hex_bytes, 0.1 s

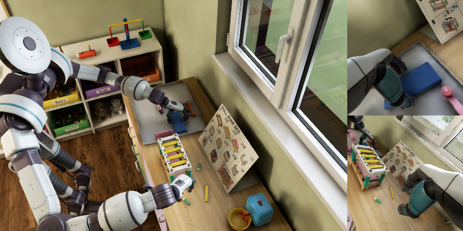R -16 1290 774, 9 99 12, 62 -15 77, 40, tips 22 28 153, 33 88 154, 9 88 154. L -46 1524 1466, 1 100 1, -96 1 -28, 81, tips 22 -7 153, 34 -109 155, 9 -109 154. Base. Camera 1564, -3 71 70, 100 5 0

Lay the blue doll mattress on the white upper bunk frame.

800800800800800800AA080080080080080080080080080080480481180080080051D800800800800800800800800800800800800
